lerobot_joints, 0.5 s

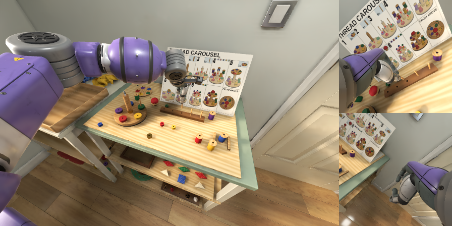R joints 102 72 -43 105 -102 83 -161, 534 -345 231, 0 0 -100, 99 17 0, 12, tips 17 28 106, 18 66 108, 6 43 74, -10 40 66. L joints 132 36 -104 96 62 -64 69, 628 115 110, 0 0 -100, -100 0 0, 0, tips 15 -35 125, 17 -52 126, 6 -44 71, -10 -40 63. Torso joints 331. Base. Head 20 43. Camera 191 28 436, 69 24 -68, 33 -94 0
{"right_j1.pos": 101.9, "right_j2.pos": 71.6, "right_j3.pos": -43.0, "right_j4.pos": 104.9, "right_j5.pos": -102.1, "right_j6.pos": 83.0, "right_j7.pos": -161.4, "right_grip.pos": 13, "right_thumb_x.pos": 17.0, "right_thumb_y.pos": 27.5, "right_thumb_z.pos": 106.3, "right_index_x.pos": 17.7, "right_index_y.pos": 66.3, "right_index_z.pos": 107.8, "right_middle_x.pos": 5.9, "right_middle_y.pos": 43.3, "right_middle_z.pos": 74.1, "right_ring_x.pos": -9.7, "right_ring_y.pos": 39.9, "right_ring_z.pos": 65.8, "left_j1.pos": 131.7, "left_j2.pos": 36.4, "left_j3.pos": -104.0, "left_j4.pos": 95.6, "left_j5.pos": 61.8, "left_j6.pos": -63.7, "left_j7.pos": 68.9, "left_grip.pos": 0, "left_thumb_x.pos": 15.0, "left_thumb_y.pos": -34.9, "left_thumb_z.pos": 125.2, "left_index_x.pos": 16.6, "left_index_y.pos": -51.8, "left_index_z.pos": 125.6, "left_middle_x.pos": 6.4, "left_middle_y.pos": -43.6, "left_middle_z.pos": 71.4, "left_ring_x.pos": -9.9, "left_ring_y.pos": -40.2, "left_ring_z.pos": 63.2, "t1.pos": 330.6, "forward.pos": 0.0, "left.pos": 0.0, "turn_left.pos": 0.0, "pan.pos": 19.6, "tilt.pos": 43.2}

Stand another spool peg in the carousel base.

{"right_j1.pos": 102.1, "right_j2.pos": 71.5, "right_j3.pos": -42.8, "right_j4.pos": 104.9, "right_j5.pos": -102.1, "right_j6.pos": 83.2, "right_j7.pos": -161.4, "right_grip.pos": 13, "right_thumb_x.pos": 16.9, "right_thumb_y.pos": 27.3, "right_thumb_z.pos": 106.3, "right_index_x.pos": 16.9, "right_index_y.pos": 66.4, "right_index_z.pos": 107.7, "right_middle_x.pos": 5.9, "right_middle_y.pos": 43.4, "right_middle_z.pos": 74.3, "right_ring_x.pos": -9.8, "right_ring_y.pos": 39.9, "right_ring_z.pos": 65.9, "left_j1.pos": 138.7, "left_j2.pos": 43.1, "left_j3.pos": -102.2, "left_j4.pos": 92.1, "left_j5.pos": 72.1, "left_j6.pos": -64.9, "left_j7.pos": 54.8, "left_grip.pos": 0, "left_thumb_x.pos": 15.8, "left_thumb_y.pos": -40.1, "left_thumb_z.pos": 123.8, "left_index_x.pos": 16.6, "left_index_y.pos": -51.7, "left_index_z.pos": 124.9, "left_middle_x.pos": 6.4, "left_middle_y.pos": -43.5, "left_middle_z.pos": 71.9, "left_ring_x.pos": -9.9, "left_ring_y.pos": -40.2, "left_ring_z.pos": 63.7, "t1.pos": 329.4, "forward.pos": 0.0, "left.pos": 0.1, "turn_left.pos": 0.0, "pan.pos": 19.5, "tilt.pos": 43.2}
